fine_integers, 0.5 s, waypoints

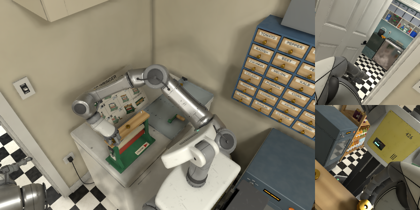R 484 61 247, 0 -1 -100, -98 -22 1, 20, tips 16 32 134, 26 68 135, 7 69 135, -11 46 61. L 606 421 376, 62 -65 -44, -69 -72 7, 104, tips 9 10 133, 25 -112 135, 6 -113 135, -11 -113 131. Base. Camera -74 334 1124, 47 -49 -73, -71 -70 1
48416,6118,24718,24447,-19541,76,1997,1550,3200,13414,2555,6768,13523,728,6866,13532,-1074,4620,6063,60600,42139,37570,21866,-8293,13197,10370,877,991,13309,2491,-11244,13485,649,-11257,13531,-1139,-11319,13131,0,0,0

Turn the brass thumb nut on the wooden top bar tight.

48245,5995,24711,10885,-29353,-58,440,1551,4553,13062,2465,6183,13319,665,6128,13324,-1072,4614,6066,60537,42157,37594,21876,-8298,13203,10370,877,987,13310,2492,-11248,13484,649,-11251,13532,-1139,-11318,13131,9,-13,-2
